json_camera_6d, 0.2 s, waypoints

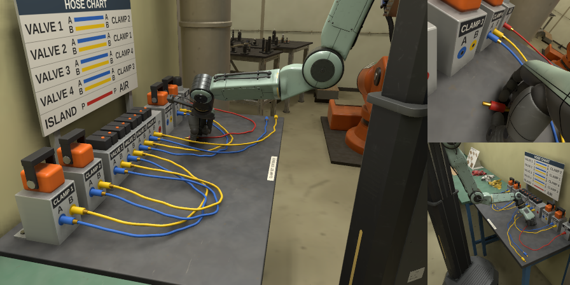R -69 -6 1212, -17 90 41, 17 -38 91, 12, tips 22 35 128, 23 78 130, 8 53 89, -13 49 79. Base. Camera 462, 0 -92 -39
{"arm": {"position": [-0.069, -0.006, 1.212], "rotation": [-0.971, -0.222, 0.083, 0.166, -0.384, 0.908], "gripper": 0.012, "thumb": [0.022, 0.035, 0.128], "index": [0.023, 0.078, 0.130], "middle": [0.008, 0.053, 0.089], "ring": [-0.013, 0.049, 0.079]}, "base": [0.000, 0.000, 0.000]}

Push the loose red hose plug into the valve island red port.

{"arm": {"position": [-0.068, -0.001, 1.214], "rotation": [-0.972, -0.221, 0.084, 0.166, -0.384, 0.908], "gripper": 0.000, "thumb": [0.024, 0.054, 0.120], "index": [0.026, 0.061, 0.122], "middle": [0.008, 0.053, 0.085], "ring": [-0.013, 0.049, 0.075]}, "base": [0.000, 0.000, 0.000]}
